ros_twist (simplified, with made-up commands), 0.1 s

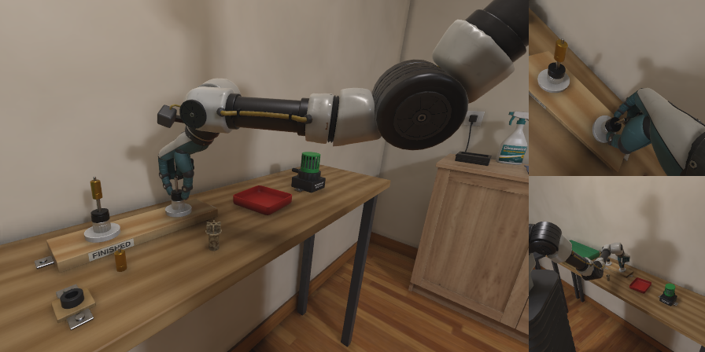R 573 -460 868, 0 0 -100, 89 -46 0, 16, tips 14 25 124, 15 69 126, 6 44 70, -10 41 62, -22 41 56. Base. Camera 358 55 1068, 5 -96 -28, -100 -6 4

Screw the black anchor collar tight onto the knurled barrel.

twist: {linear: {x: 0.000, y: 0.000, z: 0.000}, angular: {x: 0.00, y: 0.00, z: 0.00}}
gripper: {position: 0.015}
thumb: {thumb_x: -0.057, thumb_y: 0.027, thumb_z: -0.002}
index: {index_x: 0.058, index_y: -0.027, index_z: 0.001}
middle: {middle_x: 0.000, middle_y: 0.000, middle_z: 0.000}
ring: {ring_x: 0.000, ring_y: 0.000, ring_z: 0.000}
little: {little_x: 0.000, little_y: 0.000, little_z: 0.000}
cmd_vel: {linear: {x: 0.000, y: 0.000}, angular: {z: 0.00}}
